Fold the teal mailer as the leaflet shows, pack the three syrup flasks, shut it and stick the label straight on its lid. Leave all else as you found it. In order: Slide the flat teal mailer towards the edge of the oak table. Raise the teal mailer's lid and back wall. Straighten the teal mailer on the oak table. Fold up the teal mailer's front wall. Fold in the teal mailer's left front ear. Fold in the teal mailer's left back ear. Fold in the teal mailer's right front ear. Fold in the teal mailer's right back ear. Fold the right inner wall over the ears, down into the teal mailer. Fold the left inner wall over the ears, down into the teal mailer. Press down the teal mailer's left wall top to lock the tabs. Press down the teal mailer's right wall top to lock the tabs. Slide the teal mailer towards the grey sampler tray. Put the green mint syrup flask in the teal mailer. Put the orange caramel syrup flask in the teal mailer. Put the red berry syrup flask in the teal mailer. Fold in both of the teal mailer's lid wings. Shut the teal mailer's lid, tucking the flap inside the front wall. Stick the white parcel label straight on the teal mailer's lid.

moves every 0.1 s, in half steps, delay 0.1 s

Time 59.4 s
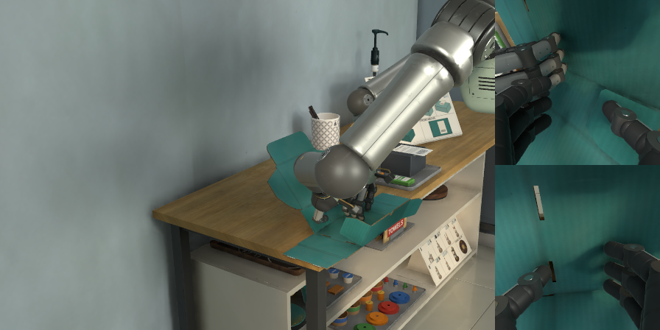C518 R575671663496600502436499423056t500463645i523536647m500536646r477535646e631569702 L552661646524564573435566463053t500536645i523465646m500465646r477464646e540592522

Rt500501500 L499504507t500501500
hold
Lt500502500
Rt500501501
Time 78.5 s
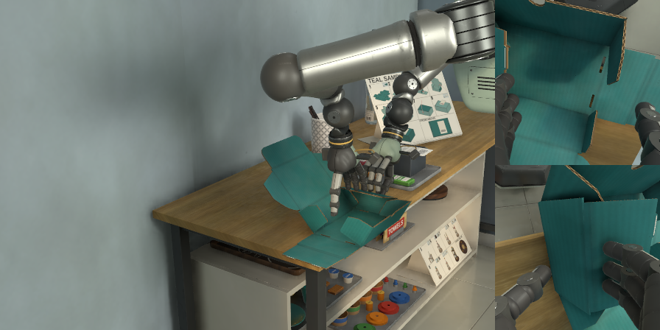C518 R585657664467586460445448435055t500462645i523535647m500535647r477534646e666553720 L558646629523596513457522412126t500574645i523426646m500427647r477427647e516556553

Rr500501500 L481502497514448417500
Rm500501500 L482504499515448415500t500501500
L484504498516448417500
L486504498515446419500
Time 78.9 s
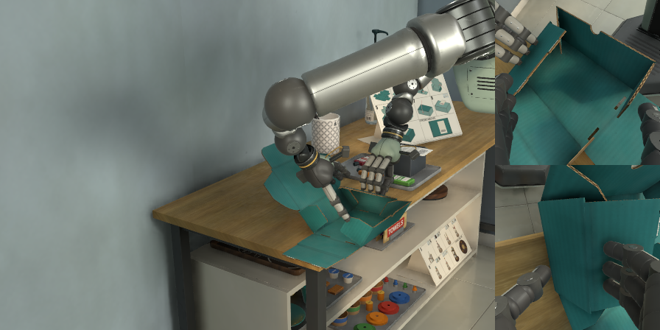C518 R585657664467586461445448435055t500462645i523536647m500535647r477536647e666553720 L554645630568559543522540411126t500576645i523426647m500426647r477426647e520566533

Rm500501500 L488506497514446417500
L490506498514448417500
Rm500501500 L493506499513448420500
L495506498510458434500
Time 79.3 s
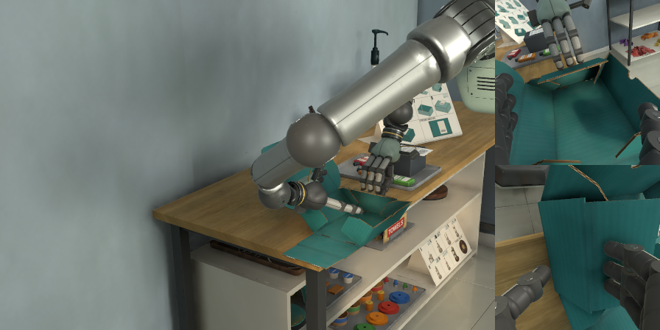C518 R585657664467586461445448435055t500462645i523536647m500535646r477536647e666553720 L552645630569516570567522429126t500576645i523426647m500426647r477426647e531582522

L498504496506476464500
Rm500501500
hold
hold
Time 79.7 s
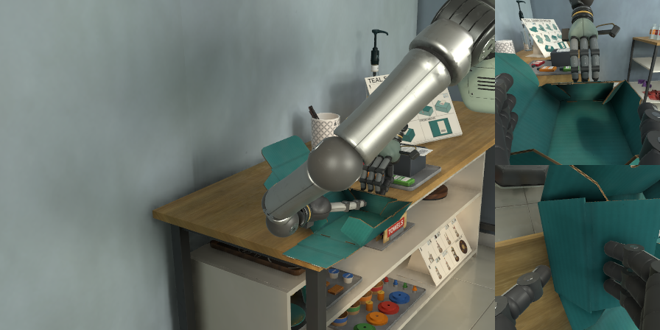C518 R585657664467586461445448435056t500462645i523536647m500536646r477536646e666553720 L551645630563504578577512437126t500575645i523426647m500426647r477426647e536587519

Ri500499500
L504500498
L505500498
hold
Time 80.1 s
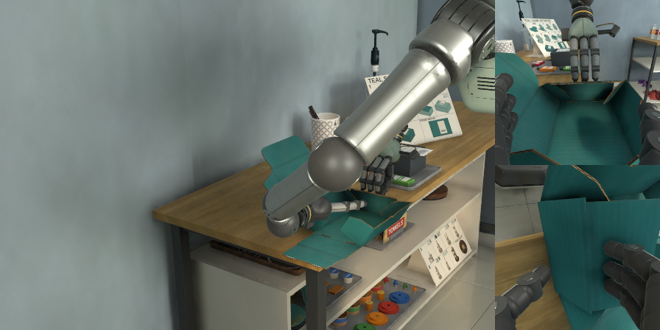C518 R585657664467586461445448435056t500462645i523536647m500536646r477536646e666553720 L552645630563504578577512437126t500575645i523426647m500426647r477426647e537587518

L502498499
Rr500499501 L502498499
Ri500498500
hold
Ri500499500r500499500 Lt500503498i500496498m500496498r500497498
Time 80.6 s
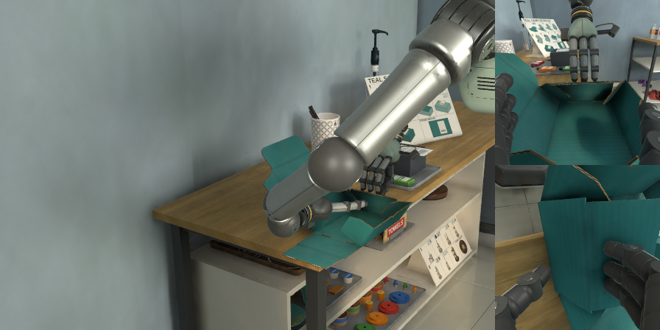C518 R585657664467586461445448435056t500462645i523535647m500536646r477536647e666553720 L552645630563504578577512437126t500575645i523426647m500426647r477426647e537587518

Ri500501500 Lt500512493i500488494m500488494r500488494
Ri500501500 Lt500521485i500478487m500478487r500478487
Lt500524482i500478486m500478486r500477485
Lt500519485i500482487m500482487r500482487
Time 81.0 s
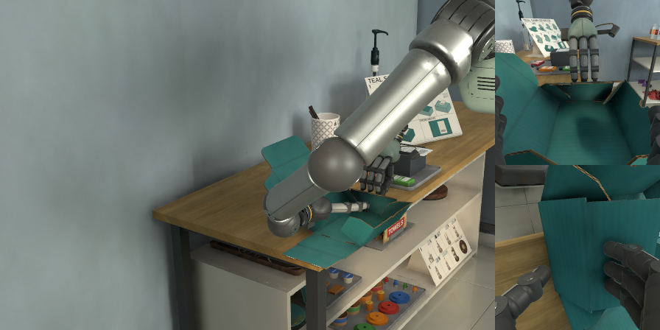C518 R585657664467586461445448435056t500462645i523535647m500536646r477536647e666553720 L552645629563504578577512437126t500591635i523408637m500408637r477408637e537587518

Rr500498500
hold
hold
L507512501502502499500t500498502i500501500m500501500r500501501
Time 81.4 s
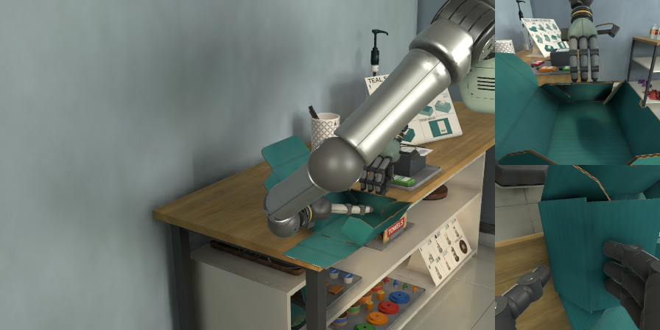C518 R585657664467586461445448435056t500462645i523535647m500536646r477536647e666553720 L552645629563504578577512437126t500602626i523398629m500398629r477399629e537587518

L512526503t500496504i500505503m500505503r500504503
Rr500498499 L512528503500502500500t500495503i500501501m500501501r500502501
L506522499t500497502i500501500m500501500
L504520498t500498502i500501501m500501501
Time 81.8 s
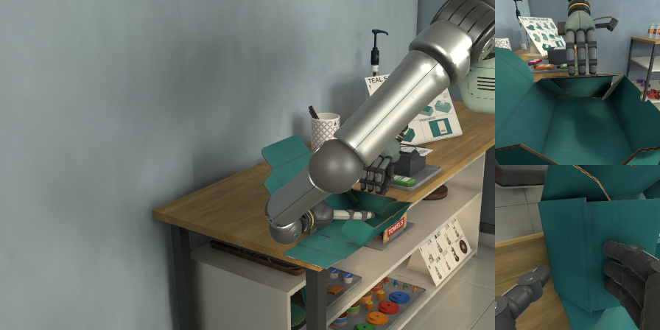C518 R585657664467586461445448435056t500462645i523536647m500536646r477535646e666553720 L554651630564503577576512436126t500598629i523401631m500401631r477402631e537590523

L502516499t500501500i500502501m500502501r500501501
Rr500501500 L502510499t500499500
Rr500501501 Lt500499500
Rm500499500 Lr500502501
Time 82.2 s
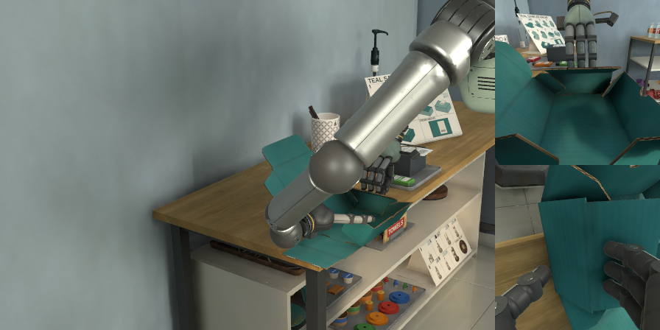C518 R586657664467586461445448435056t500462645i523536647m500536646r477535646e666553720 L554653630564504577576511436126t500598629i523403632m500403632r477401631e537590524

Rr500501501
hold
R501498497r500501501 L501506497t500498502i500504502m500504502r500499500
L500508496503500503500t500495505i500507504m500507504
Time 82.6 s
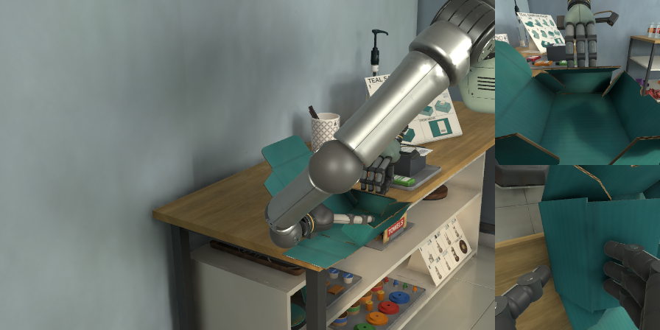C518 R586657664466586461444448435056t500462645i523536647m500536646r477535647e666553720 L554653630564504577576511436126t500598628i523404633m500404633r477403632e537590524

R499498498r500502500 L499510494t500491508i500510507m500510507
R497498497r500502500 L498510495t500488510i500511508m500511508r500500499
L496508495504500505500t500486510i500512508m500512508r500499499
R497498499 L496508495t500486510i500512508m500512508
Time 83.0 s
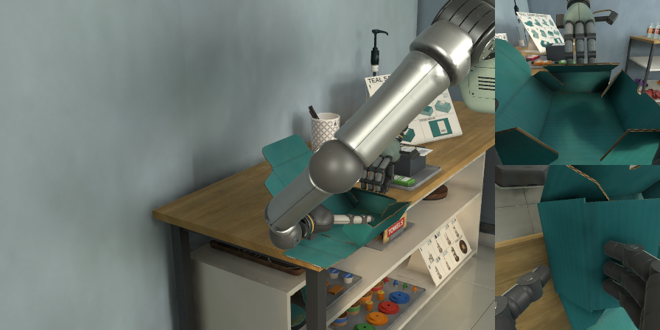C518 R585657664466586461444448435056t500462645i523536647m500536646r477535646e665553720 L554653629565504576576510435126t500590636i523418642m500418642r477401631e537590524

R497498499r500503500 L496508495507500506500t500485510i500512506m500512506
R497496499 L495508493t500485508i500512504m500512504
L494508496506500508500t500484506i500512502m500512502
Rm500501500r500502501 L492508497t500483504i500510500m500511500
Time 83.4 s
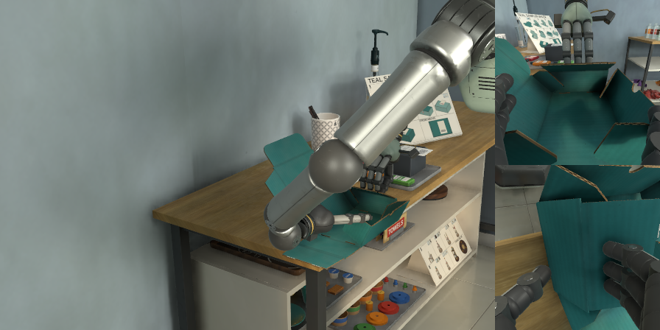C518 R585656664467586460445448435055t500462645i523535646m500535646r477536646e665552720 L553653628565504576575511435126t500581642i523431647m500431647r477400630e537590524

L492508497508500508500i500504500m500504500
L492508497t500487503i500504500m500504500
L492508497509498509500t500491503i500504500m500503500
Ri500501500 L494508496t500492502
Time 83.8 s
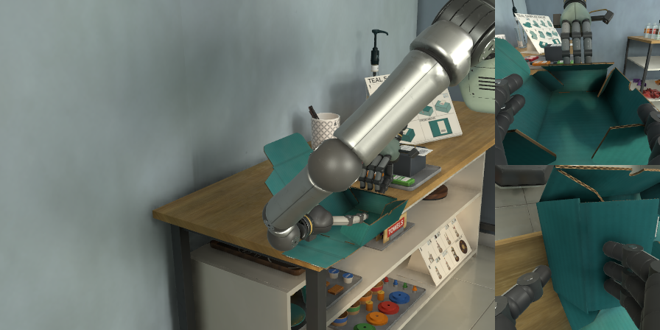C518 R585656664466585460445448435056t500462645i523535647m500536646r477536647e665552720 L553653628565503576575512435117t500573643i523437647m500438647r477400630e537590524

L496508495t500492502
L495508498507500510500
L496508500t500493501
Rr500502500 Lt500493501
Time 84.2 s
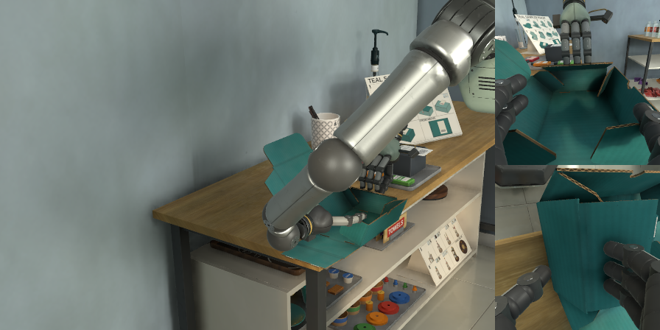C518 R585656664466585461444448435056t500462645i523536647m500536646r477536647e665552720 L553653627565504576575513435112t500569644i523440647m500439647r477400630e536589524

L497508499508500508500t500494502i500502500m500501500r500502501
R498502496 L497508499509500509500t500485504i500507501m500507501r500506505
Lt500475503i500511501m500512501r500510506
Lt500471503i500512501m500513501r500511507
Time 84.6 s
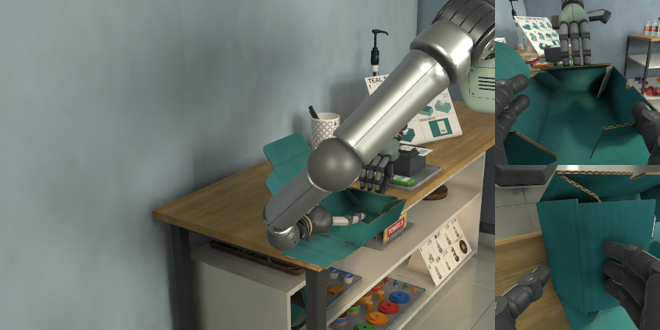C518 R585656664466585460445448435056t500462645i523536646m500536646r477535646e665552720 L553653627565503576574515435099t500562646i523445647m500445648r477404633e536589524

L497510499506500508500t500475501i500511501m500511501r500510506
L496510500t500479500i500509500m500508500r500509505
Lt500487498i500507499m500506499r500509504
L496510500504498505500t500493498i500504499r500508504
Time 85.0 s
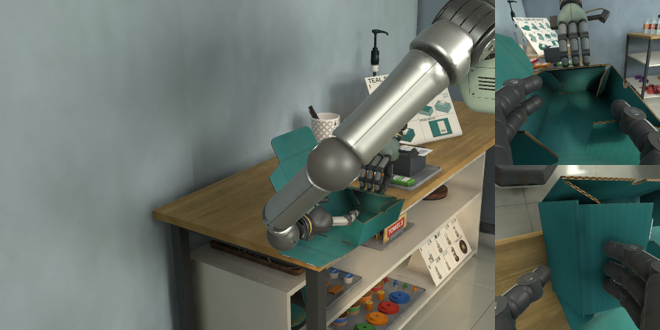C518 R585656664466585461445448435056t500462645i523536646m500536646r477536646e665552720 L553653627566503575574517435070t500544647i523457648m500457648r477414638e536589524

Lt500497498i500502499r500507504
Lt500499499i500502499m500502499r500506504
Lt500498499i500503499m500503499r500507505
Rr500503501 L499508498t500499499
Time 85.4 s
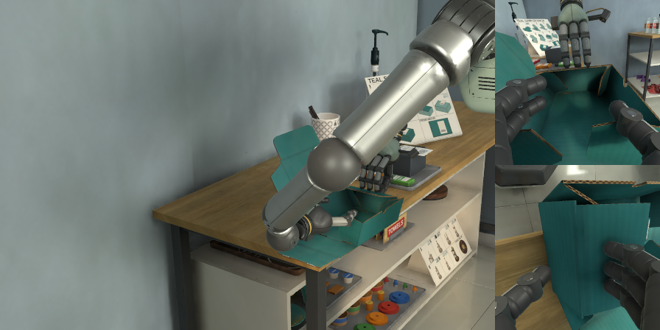C518 R585656664466585460445448435056t500462645i523536646m500536646r477536646e665552720 L552653627565503576574518435066t500544645i523460646m500460647r477418641e536589524

Li500501500m500501500r500505503
Lt500501500
Li500499500m500499500r500502501
hold
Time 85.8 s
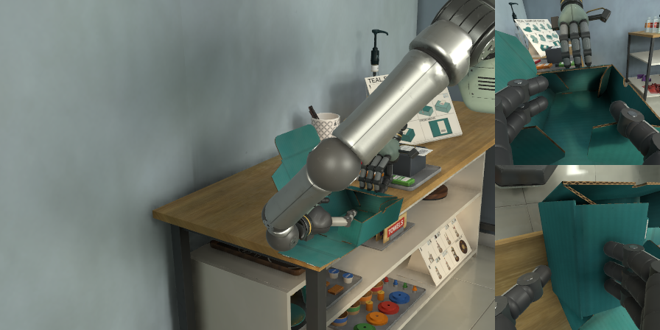C518 R585656664466585460445448435056t500462645i523536646m500536646r477536647e665552720 L552653627565503576574519436066t500545645i523461646m500461646r477420643e536589524

Lt500501500
R503500503r500501501 Lm500499500
R507500506
R510500507 Lt500502500
R510500509r500499500 Li500499500
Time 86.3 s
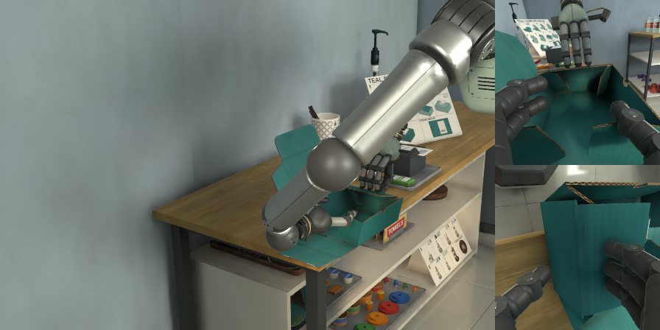C518 R585656665466585460445448435056t500462645i523536646m500536646r477539647e667552721 L552653627565503576574519436067t500545645i523461646m500460646r477420643e536589524

R510500509r500498499
R510500509r500496499
R507500506r500495499
R505500502r500494499
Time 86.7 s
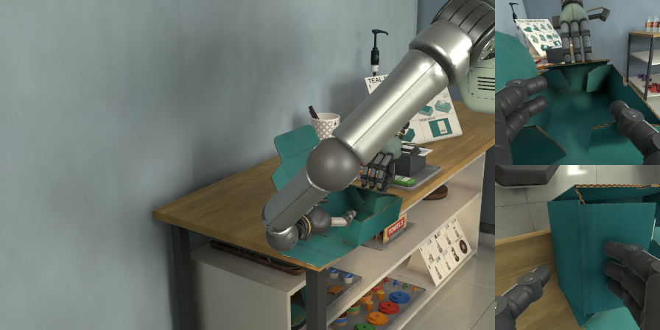C518 R587655667466585460445448435056t500462645i523536647m500536646r477539647e669551721 L552653628565503576574519436067t500544645i523460646m500460646r477420643e536589524

hold
Rr500494500
Rm500499500 L505508496
L505512496501500502500
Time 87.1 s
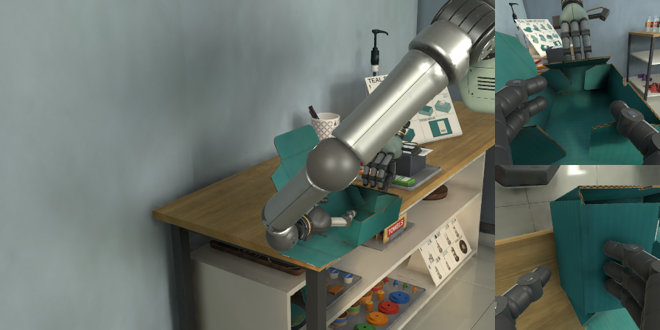C518 R588655667466585460445448435056t500462645i523536646m500536646r477536646e669551721 L552653628565503576574520436066t500544645i523460646m500460646r477420643e536589524

L505514496502500504500
L504514494
L504514494
hold
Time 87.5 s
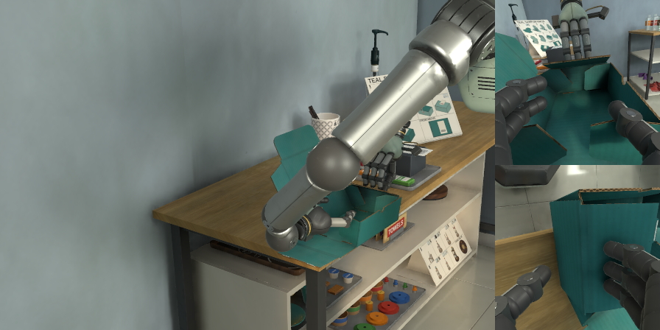C518 R588655667466585460445448435056t500462645i523536646m500536646r477536646e669551721 L552654628565503576574521436064t500542645i523460646m500460646r477420643e536589525

hold
Lr500503502
Lr500507502
hold
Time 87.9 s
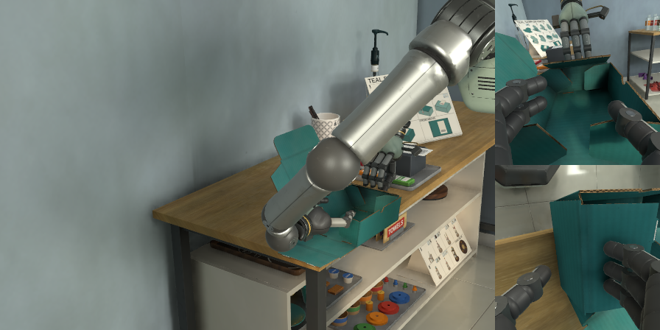C518 R588655667466585460445448435056t500462645i523536646m500536646r477536646e669551721 L552654628565503576574521436064t500542645i523460646m500460646r477421644e536589525

Lr500507502
Rr500497501
hold
hold
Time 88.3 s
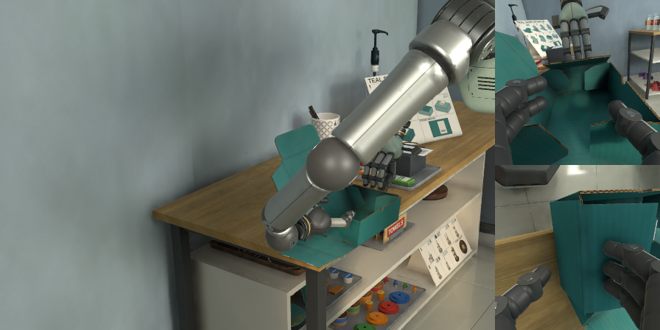C518 R588655667466585460445448435056t500462645i523536646m500536646r477535647e669551721 L552654628565503576574522436064t500542645i523460646m500460646r477424644e536589525

Rr500497500
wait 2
R501498497 L507514490
R501496497 L509514490
Rr500498500 L510516489
L511516486
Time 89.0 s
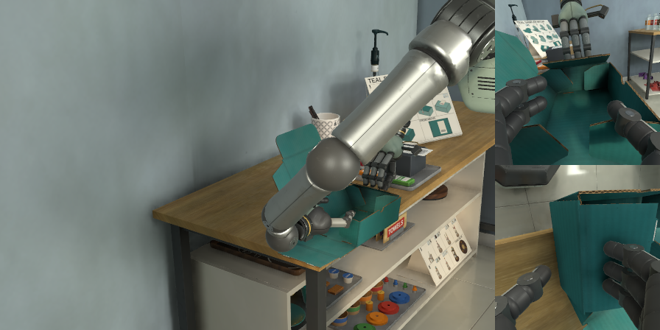C518 R588655667466585460445448435056t500462645i523536646m500536646r477534647e669551721 L552654628565503576574522436063t500541645i523460646m500460646r477424644e536589524

Rr500499500 L511518486
L511518486
R499500498r500500499
hold
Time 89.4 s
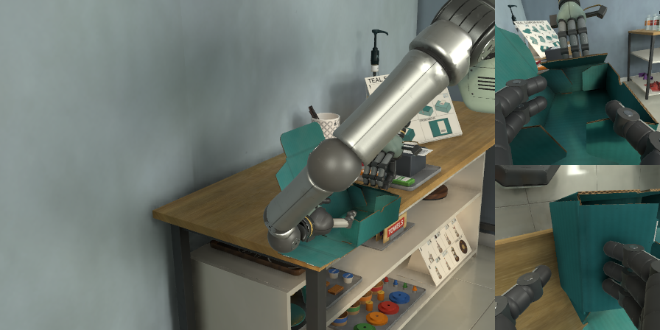C518 R588655667466585460445448435056t500462645i523536646m500536646r477534647e669551721 L553654627565503576574522436061t500539645i523460646m500460646r477424644e537589523

Rr500501500
hold
hold
L507518486497500499500
Rr500502501 L510516483
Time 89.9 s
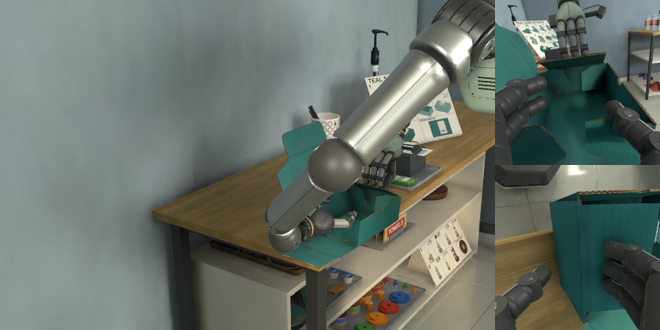C518 R588655667466585460445448435056t500462645i523536646m500536646r477534646e669551721 L554654627565503576574522436061t500539645i523460646m500460646r477424644e537589523

L511516480495500498500
L509516481
L509516481495500498500
L508514483494500496500
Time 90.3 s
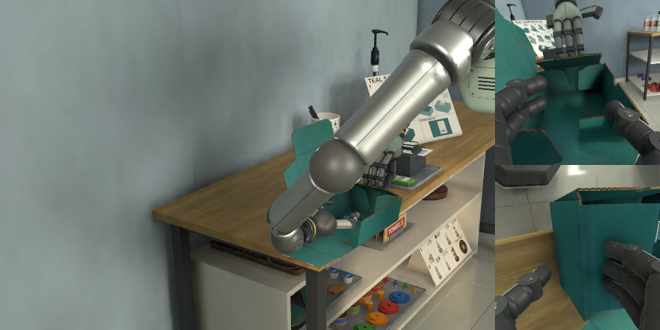C518 R588655667466586460445448435056t500462645i523536646m500536646r477535647e669551721 L555654625565503576574520436062t500540645i523460646m500460646r477425645e537589521

Rr500502500
hold
hold
L503516492
Rr500502501
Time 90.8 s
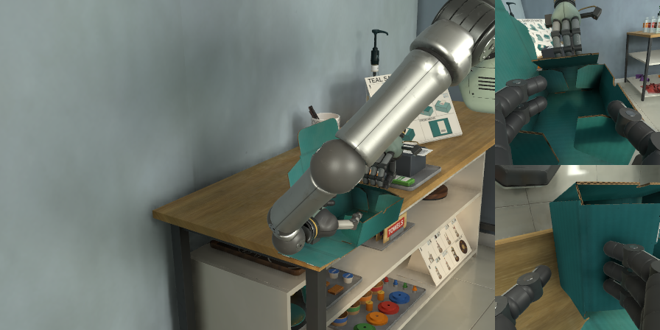C518 R588655667466586460444448435056t500462645i523536646m500536646r477535646e669551721 L556654624565503576574519435064t500542645i523460646m500460646r477425645e538589520

L502518490500500500500
L500520491501500502500
hold
L500520491
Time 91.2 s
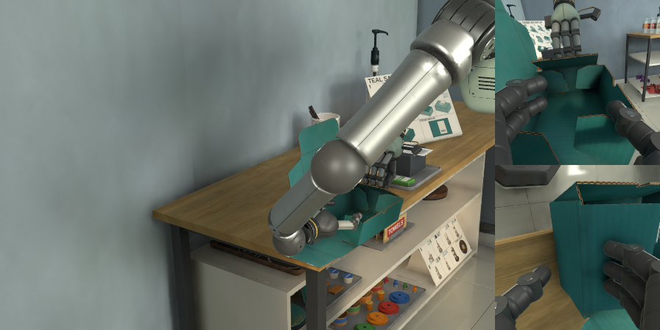C518 R588654667466586460445448435056t500462645i523536646m500536646r477535647e669551721 L556654624565502576574520436064t500542645i523460646m500460646r477426645e538589521

hold
R499500498
Lt500494500r500505502
Rr500502500 Lt500484500r500508502
hold
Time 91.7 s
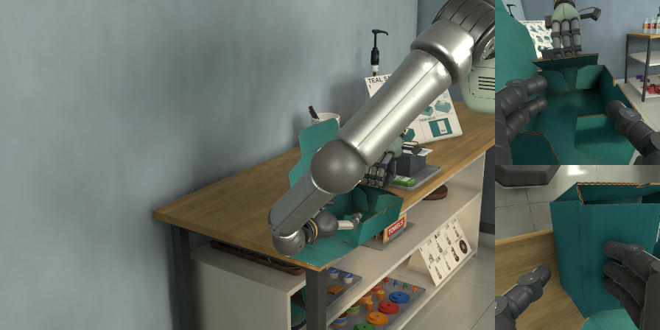C518 R588654667466586460444448435056t500462645i523536646m500536646r477535647e669551721 L556654624565502576574520436060t500538645i523460646m500460646r477427645e538589521

L501518493499500503500t500490500
Lt500493500
Rr500504500 Lt500493499
Rr500504501 Lt500492499
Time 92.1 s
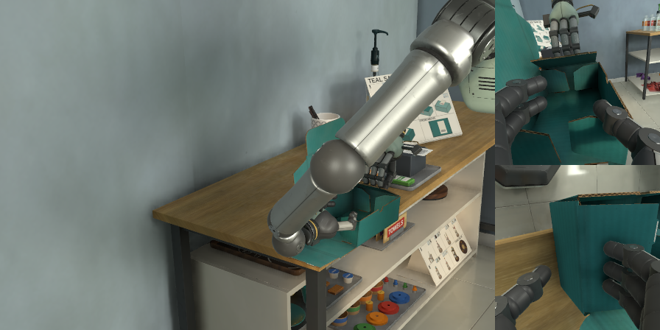C518 R588654667466586461444448435056t500462645i523536646m500536646r477534646e669551721 L556655623565503576573522436046t500524645i523460646m500460646r477433647e537589521

hold
Rr500504501
Lt500499500
Lr500499500
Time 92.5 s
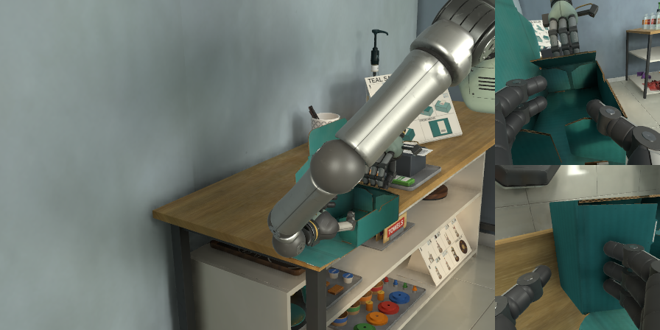C518 R588654667466586461444448435056t500462645i523536646m500536646r477536647e669551721 L556655623565503576573523436040t500518644i523460646m500460646r477434647e537589521

hold
Lt500501500
Lr500498499
R497506499 L500510496
